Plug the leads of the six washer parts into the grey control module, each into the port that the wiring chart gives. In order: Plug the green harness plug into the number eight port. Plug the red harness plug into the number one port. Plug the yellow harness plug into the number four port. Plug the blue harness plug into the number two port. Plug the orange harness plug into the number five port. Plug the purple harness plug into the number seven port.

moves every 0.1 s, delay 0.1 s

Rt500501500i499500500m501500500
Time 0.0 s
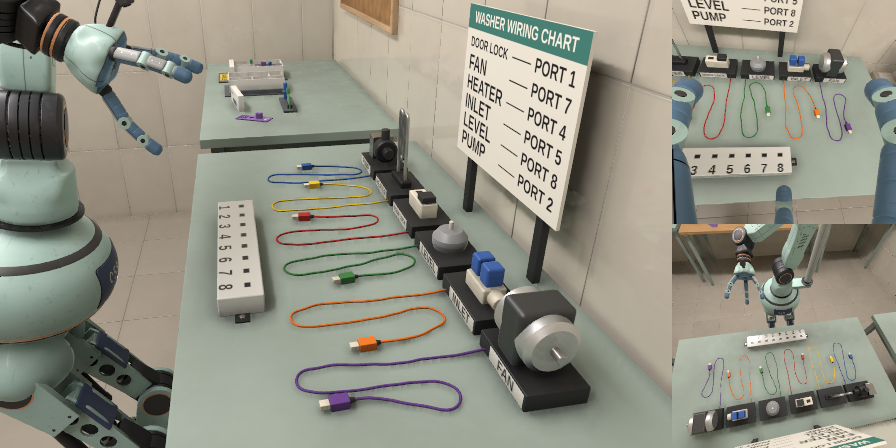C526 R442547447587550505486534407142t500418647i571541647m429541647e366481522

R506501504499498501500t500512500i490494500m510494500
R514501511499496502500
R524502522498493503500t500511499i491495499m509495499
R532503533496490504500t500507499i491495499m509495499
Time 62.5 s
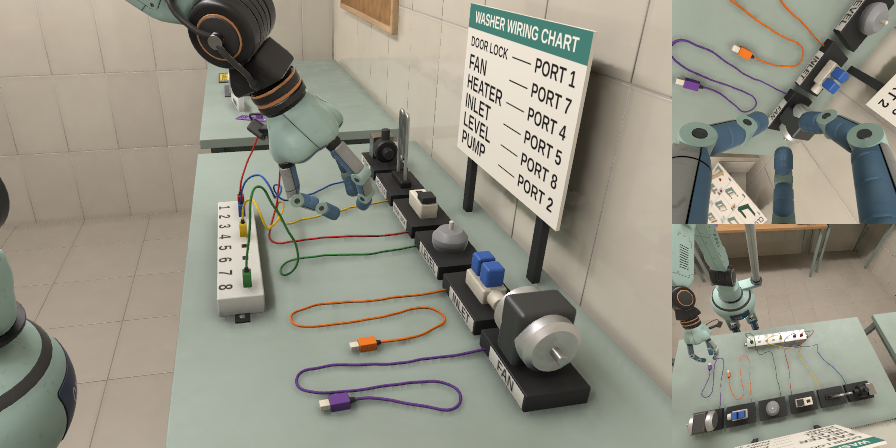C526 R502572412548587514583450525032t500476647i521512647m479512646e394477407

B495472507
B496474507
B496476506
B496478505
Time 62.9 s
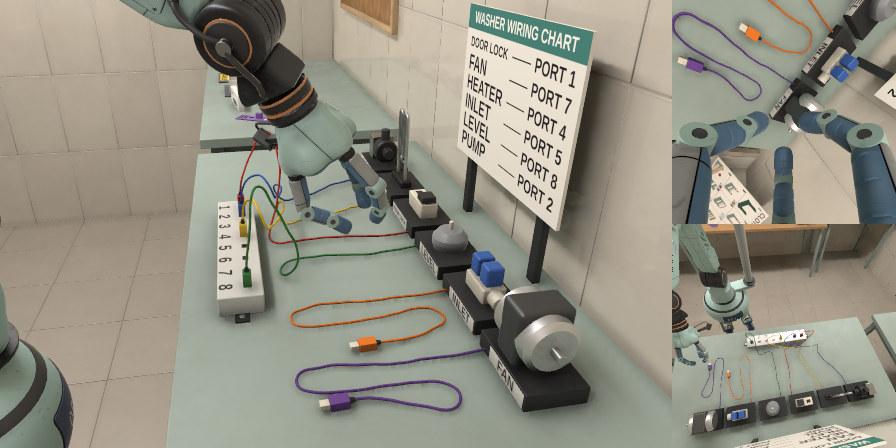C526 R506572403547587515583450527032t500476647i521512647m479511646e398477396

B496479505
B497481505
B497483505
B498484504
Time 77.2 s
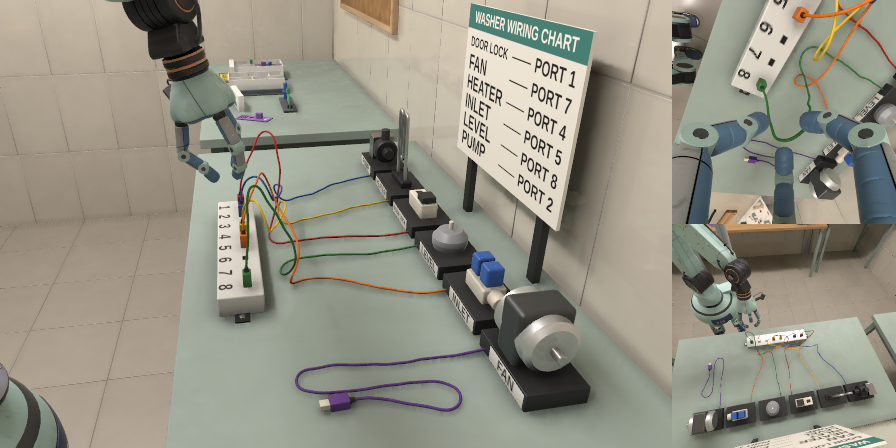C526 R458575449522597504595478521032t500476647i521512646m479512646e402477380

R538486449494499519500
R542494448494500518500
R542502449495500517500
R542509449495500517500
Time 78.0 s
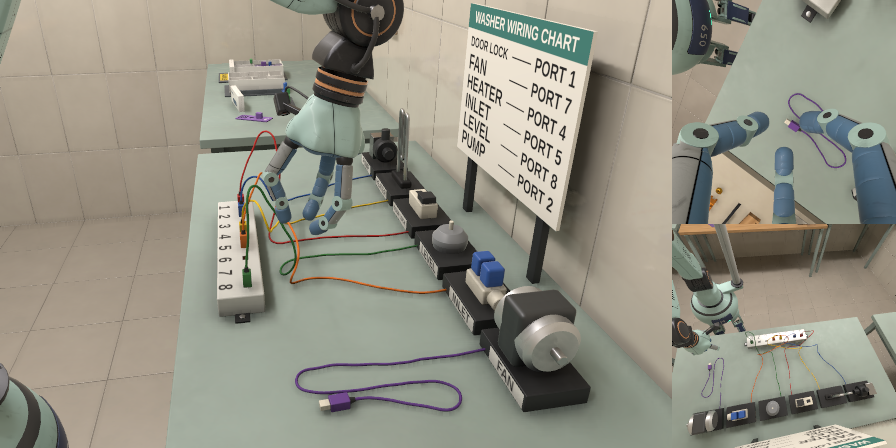C526 R490578406469595492592532523032t500476647i521512646m479512646e427485386

R529549465495499515500
R524554472495500514500
R520557477496500512500
R515554483497499509500
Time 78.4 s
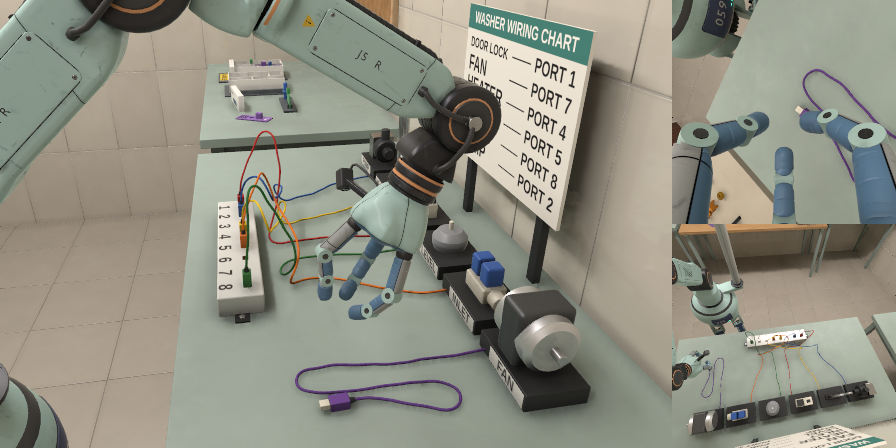C526 R501599392448584487582554521032t500476647i521512646m479512646e454503387

R510547488498499507500
R507535493498500504500
R504523495499500503500
R501512498
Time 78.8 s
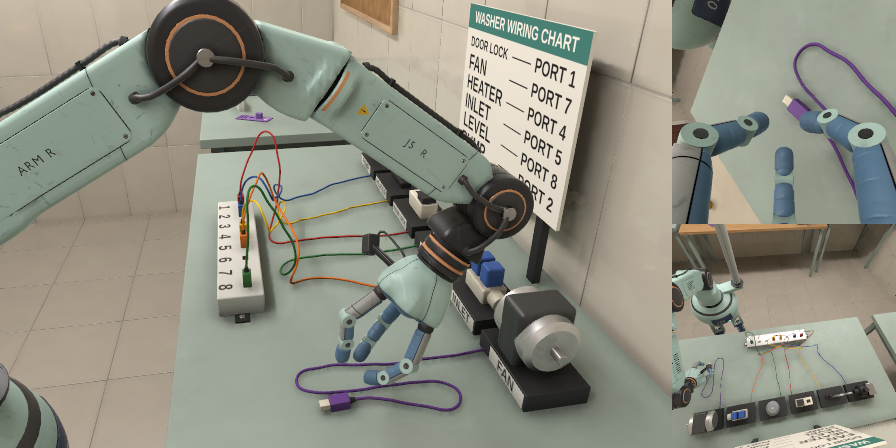C526 R505617387440578484576562520032t500476647i521512646m479512646e468521386

hold
R500500500
hold
R499501499
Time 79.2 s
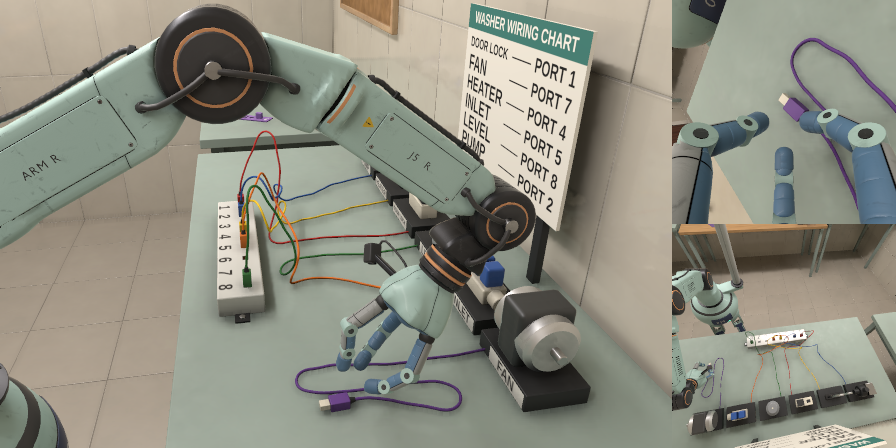C526 R505619387439578484575563520032t500476647i521512646m479512646e469524386

R496507499499501502500
R492512498498501504500
R490515498499501505500
R489515498499501504500
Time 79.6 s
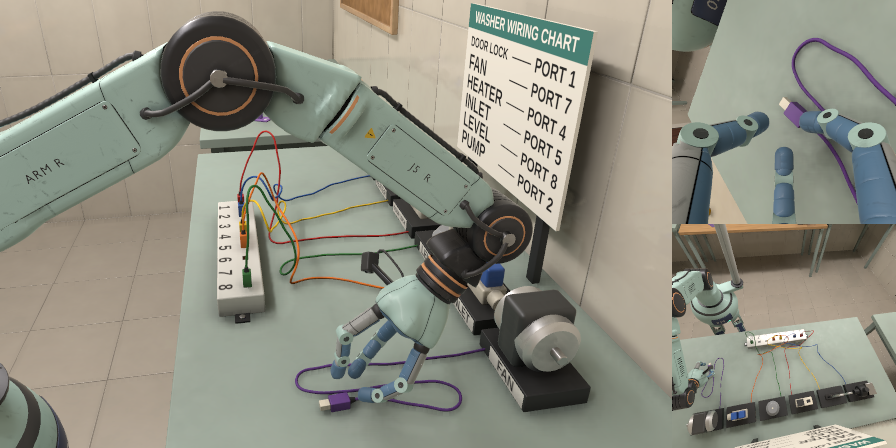C526 R503623386436575483573566518032t500476647i521512646m479512646e470525386

R492515498
R496514499
R499511500
R500507500
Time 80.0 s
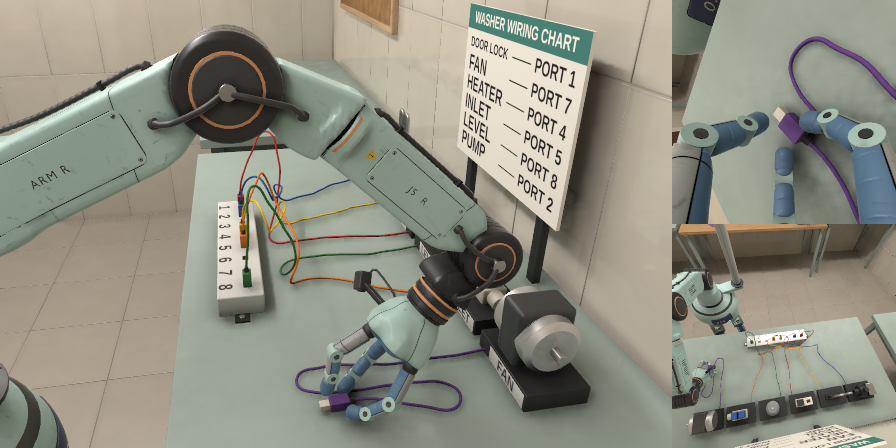C526 R499629386434573483571568517032t500476647i521512646m479512646e472528387

R500504500
Rm500501501
Ri499503501
hold
Rt500505500i496501501m504500501
R499504500i496500501m504499501
R499505499t500506500i496500501
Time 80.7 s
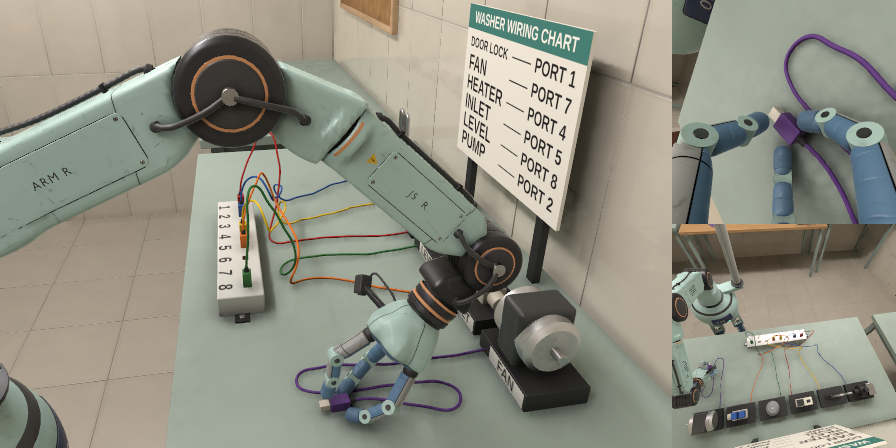C526 R500630386434573483571568517029t500477647i521510646m480510646e472529387

R499505499t500506500i495500501m505499501
Rt500505500i495501501m505500501
Rt500506500i495501501m505500501
Rt500506500i499504500m500503500
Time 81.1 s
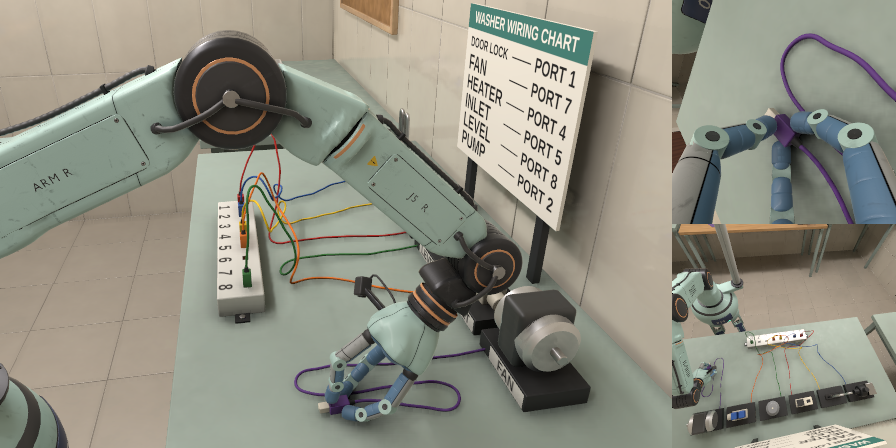C526 R500631386434573483571568517016t500485647i517505646m485505646e472530387

Rt500506500
Rt500503498i493501498m506500498
Rt500503497i492500498m508498498
Rm508498498
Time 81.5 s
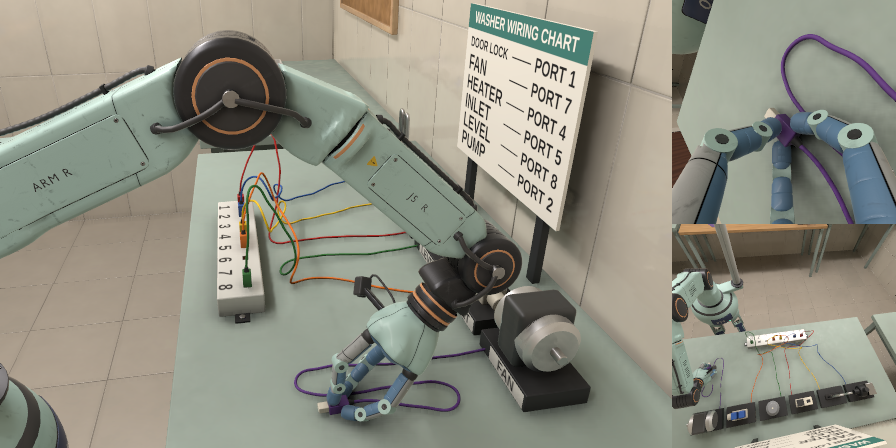C526 R500630386434573483571568517013t500489647i516506646m485506646e472530387

hold
R499502500t500503499
R499499500
R499493500
R499481500
R500474500i493499498
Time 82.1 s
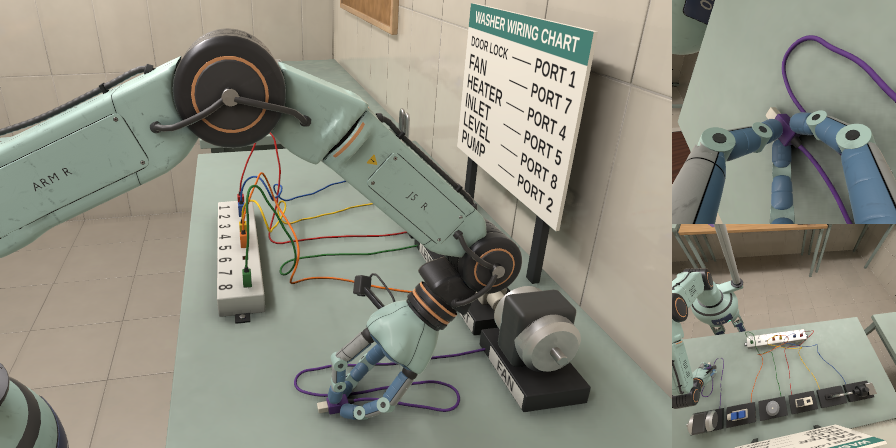C526 R499629386434573483571568517012t500490646i516506647m486506647e472529387

R500482500
hold
hold
R499499501
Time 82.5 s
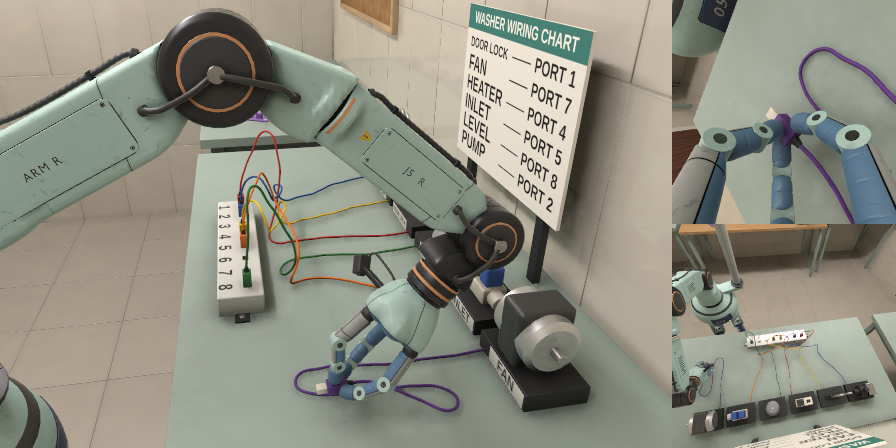C526 R499622386434573483571568517012t500490645i516506647m486506647e470525386

R496488507501500497500t500505497i487495494m513495494
R493475515502500493500t500511494i480491489m520491489
R488460525502500489500t500513493i476489486m524489486
R483449533503501487500i475490485m524489485
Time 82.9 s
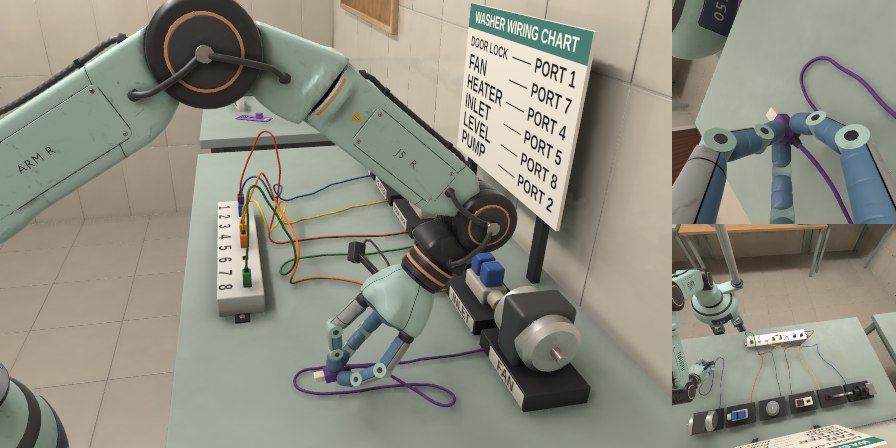C526 R498617389438577484575564518009t500493644i515505647m486505647e466518387

R480446537504501485500t500510494i474490483m525489483
R479448538504500483500m526489483
R476451540504501482500
R474454542505501481500m526490483
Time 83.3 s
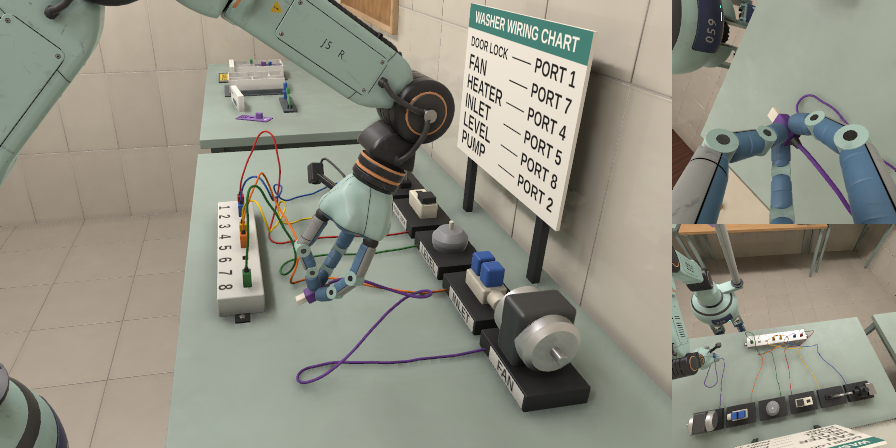C526 R491595405457590488587544520007t500495643i515505646m487504647e444496390

R470460545505501479500
R467467547505501478500
R463477548506501477500t500509495i473491484
R460487549506501476500
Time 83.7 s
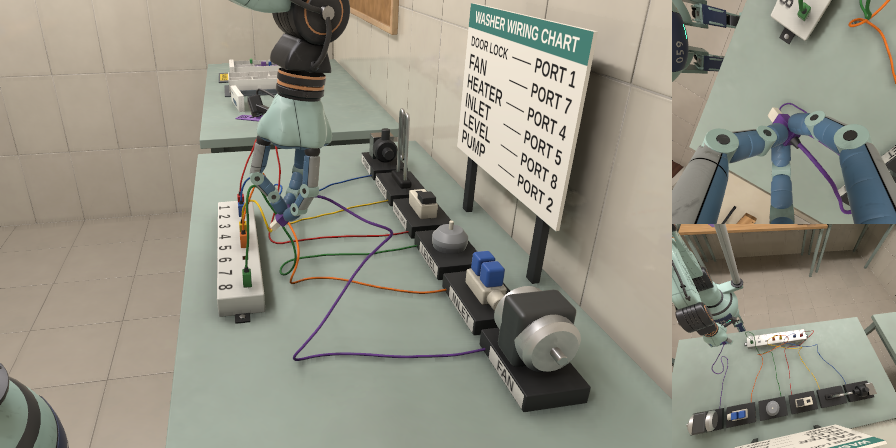C526 R479577425488599495597513521007t500495643i515505646m487504647e417481387

R460498548506501475500
R462508545506501474500t500508495i473491483m527491482
R467521537507501475500
R472532531507500476500
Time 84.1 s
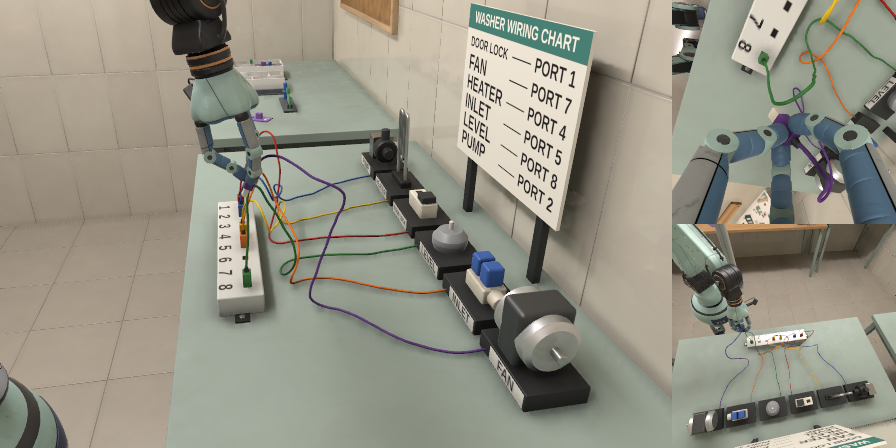C526 R463575446526596502595474519006t500495643i515505647m487504647e402477379

R481547520506500479500
R490559510505500482500
R496561504504500487500t500507496i472492483
R501554502503500491500
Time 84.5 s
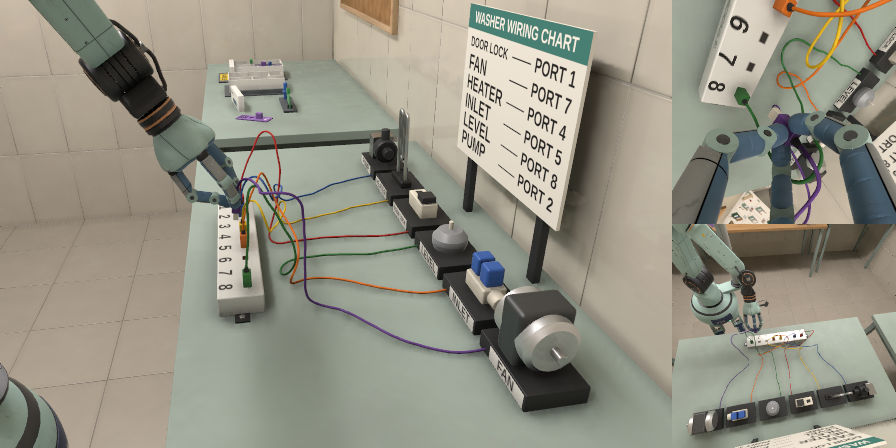C526 R455594455555583509581444515006t500495643i515505647m487504647e405479389

R504541501502500495500
R505530500501499497500t500507497i472493483m527492483
R504516499
R502506500
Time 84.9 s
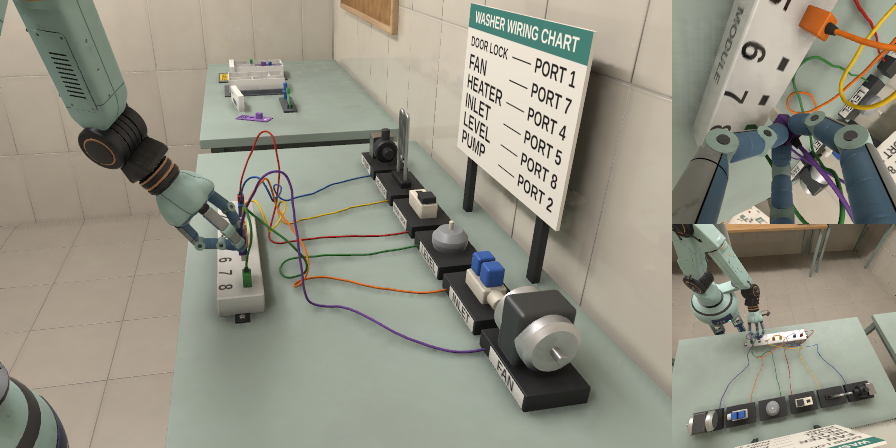C526 R455612455563577511576437514006t500495643i515505647m487504647e410486407

hold
hold
Rt500505497m528492482
R500501499499500501500
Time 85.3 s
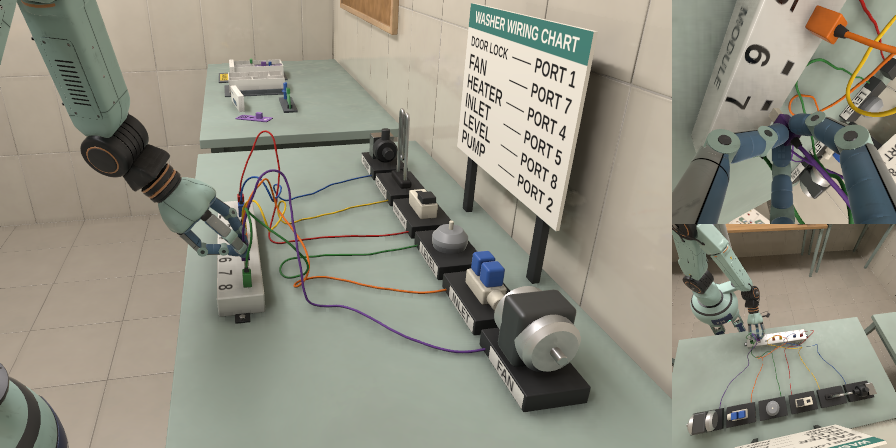C526 R456614455563577511576436514006t500496643i514506647m487505647e411487409

R501503499499499503500
R502504499499499504500
R501504500
R500505500
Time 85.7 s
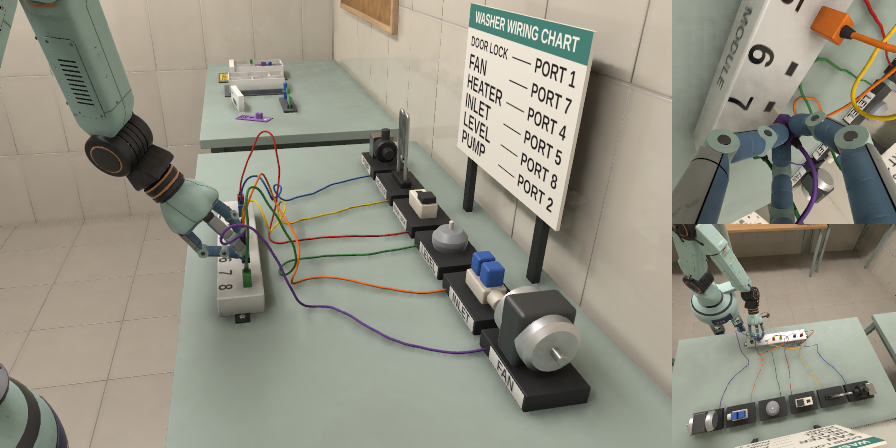C526 R456615455560579511578439515006t500496643i514505647m487505647e412487408

R499506500
R500505500t500504498i471493482m529493482
R500505500
R500506500
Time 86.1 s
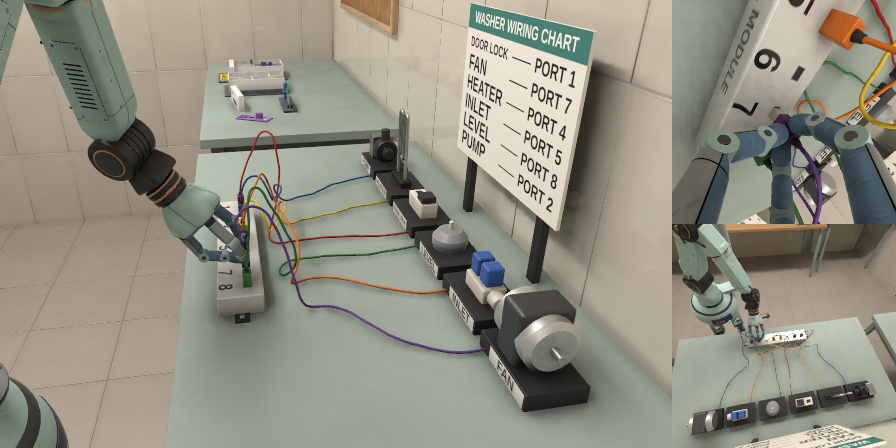C526 R456617455560580511578440515006t500496643i514506647m487505647e413488410

R500507500
R501507500t500503499
R501507500m529492481
R501508500t500502499
